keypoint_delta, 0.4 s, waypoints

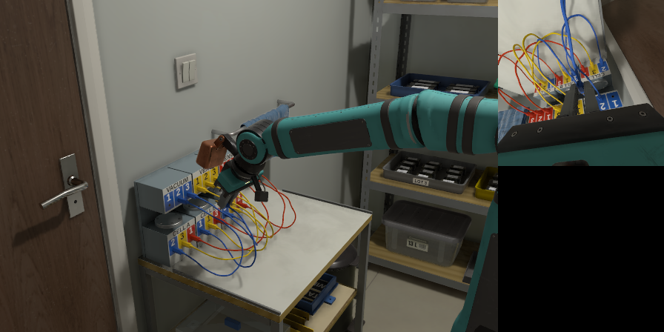R -73 567 1122, -39 84 38, -68 1 -73, 12. Base. Camera 769, -1 39 92, 100 2 0

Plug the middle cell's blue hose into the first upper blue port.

R428510494475501475496500488 B500500500
